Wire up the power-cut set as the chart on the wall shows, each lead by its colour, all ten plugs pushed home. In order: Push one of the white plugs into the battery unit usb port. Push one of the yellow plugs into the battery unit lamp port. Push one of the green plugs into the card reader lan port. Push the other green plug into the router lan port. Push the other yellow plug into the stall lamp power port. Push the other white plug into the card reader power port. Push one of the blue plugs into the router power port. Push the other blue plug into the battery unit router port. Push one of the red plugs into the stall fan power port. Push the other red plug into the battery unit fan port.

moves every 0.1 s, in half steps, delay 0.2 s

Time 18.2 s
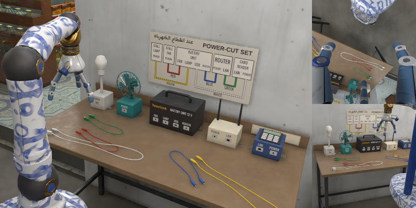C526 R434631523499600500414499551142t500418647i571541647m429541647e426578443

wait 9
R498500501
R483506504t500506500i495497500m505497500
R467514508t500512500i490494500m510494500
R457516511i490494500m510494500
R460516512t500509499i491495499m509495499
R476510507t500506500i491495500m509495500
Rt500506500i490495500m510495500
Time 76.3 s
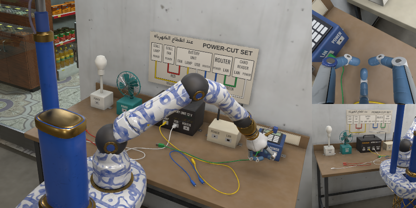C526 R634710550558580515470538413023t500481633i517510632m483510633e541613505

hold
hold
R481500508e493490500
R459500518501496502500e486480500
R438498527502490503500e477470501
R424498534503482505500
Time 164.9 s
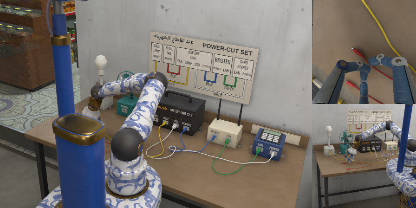C526 R423721620468591527570542443018t500512619i517510632m483509632e510635566

hold
Rt500505494
hold
hold
R486508515500498500500t500500501
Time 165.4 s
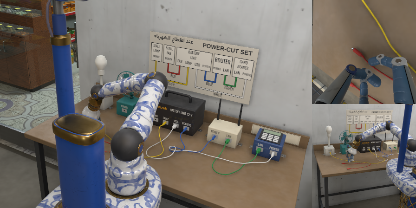C526 R423721620468591527570542443028t500528601i517510632m483509632e510635566

R472520526t500500501
R474528522t500500501
R486528512501500502500t500500501
R495518503
Rt500500498
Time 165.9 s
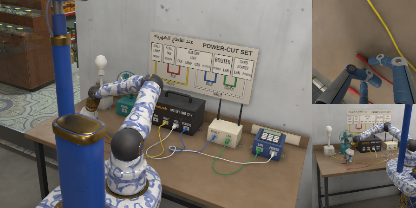C526 R419726624467591526571542443028t500528602i517510632m483509632e505641569

hold
hold
hold
hold
R502502499t500500501
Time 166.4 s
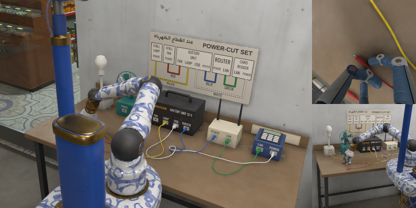C526 R418728624467591526571542443029t500528600i517510632m483509632e505641569

R502504499
Rt500500502
hold
hold
Rt500500499i493496502m507496502
Rt500500498
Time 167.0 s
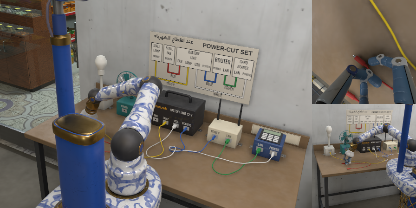C526 R419728624467591526571542443028t500528602i517510632m483509632e505641569

Ri492496501m508496501
Ri491495497m509495497
Ri490494496m510495496
Rt500500501i490494495m510495495
Ri489496494m511496494
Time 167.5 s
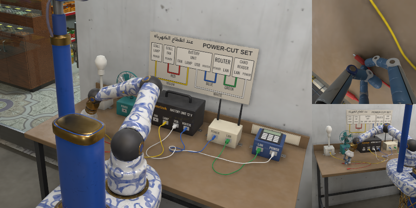C526 R419728624467591526571542443016t500528600i509504634m491504634e505641569

Rt500500502
hold
Rm511499494
Rt500500498
hold
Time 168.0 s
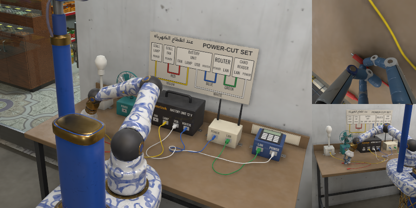C526 R419728624467591526571542443014t500528602i509501634m492501634e505641569

R500496500
R503484501
R507466503
R512448507500502500500
R519438514498508501500
R538444525497524502500
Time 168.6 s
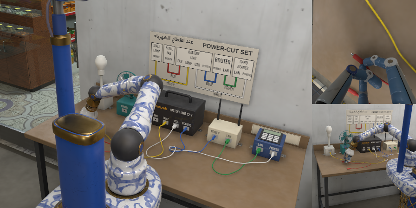C526 R420720625467590527570543443014t500528600i509501634m492501635e507638568

R552456535497540502500
R555472535497552502500
R553482532495558503500
R550490531495560503500e494480492
R547494531496560505500
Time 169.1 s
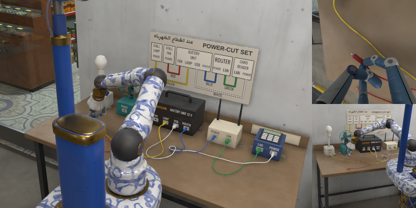C526 R432712632476591534543542420014t500528600i509501634m492501635e509629564

R546498529498560504500
R546496529498560504500
R547498531499560506500
R548502532499560506500
R552508537501558504500
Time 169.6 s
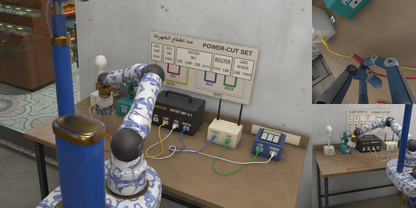C526 R446711641492591540492539408014t500528600i509501634m492501635e506626563

R554514543501552504500
R547528548502538503500
R538538549501522502500
R527538544
R518530534502502499500
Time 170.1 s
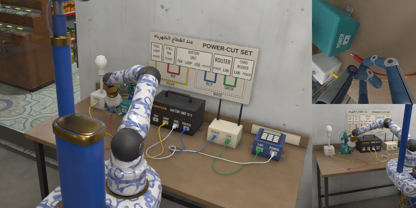C526 R459718654505592540455538419014t500528600i509501634m492501635e502632566

R510516518
hold
R500500500
hold
hold
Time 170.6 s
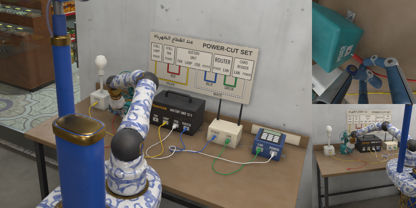C526 R461721657506591541455538420014t500528600i509501634m492501635e501637568

R504496502
R509494506
R508496509500502500500
R504498507
R503500505500500500500
